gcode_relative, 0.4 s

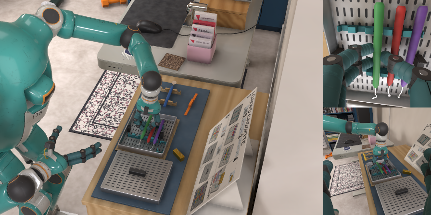R 402 -214 1046, 22 97 -7, 97 -22 -1, 126, tips 0 -75 146, 12 74 147, -12 74 147. L 484 148 784, -11 -1 -99, 99 4 -11, 6, tips 0 12 145, 12 -11 147, -12 -11 147. Base. Camera 968 -1088 2110, -24 69 -68, 95 32 0

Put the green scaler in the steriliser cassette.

T2 G91 G1 X0.0 Y0.0 Z0.0 A0.0 B0.0 C0.0 S13.6
T2 M100 (thumb) 0.0 8.6 2.3
T2 M100 (index) 0.0 -7.5 1.8
T2 M100 (middle) 0.0 -7.1 1.7
